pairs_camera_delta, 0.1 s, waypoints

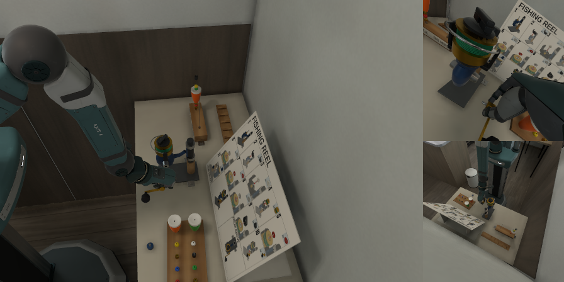R -157 145 1047, -13 51 85, 99 -1 16, 6, tips 16 31 125, 17 58 124, 7 46 63. Base. Camera 973, 4 -63 -77

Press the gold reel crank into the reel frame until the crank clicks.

position x=-7 y=+21 z=+18 rotation rx=-4.8 ry=-7.5 rz=+0.3 grip=-6 thumb thumb_x=+3 thumb_y=+23 thumb_z=-8 index index_x=+2 index_y=-18 index_z=-8 middle middle_x=+0 middle_y=-1 middle_z=+0 | base forward=+0 left=+0 turn_left=+0.0
